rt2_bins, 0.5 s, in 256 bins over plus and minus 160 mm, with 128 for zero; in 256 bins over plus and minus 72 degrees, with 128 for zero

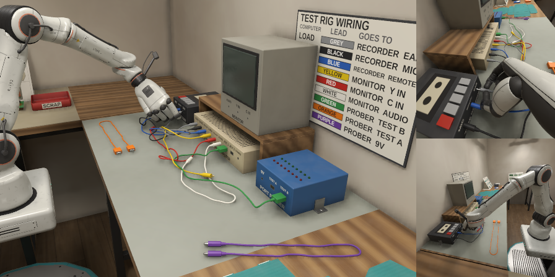R 686 166 29, 62 11 -77, -3 -99 -16, 0, tips 21 53 154, 26 78 156, 9 64 89, -14 61 79, -31 60 72. Base. Camera 223 -1093 519, 39 83 -40, 90 -43 0

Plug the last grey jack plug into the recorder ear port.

0 136 128 129 128 132 126 255 128 135 124 129 123 123 128 128 128 128 128 128 128 128 128 128 128 128
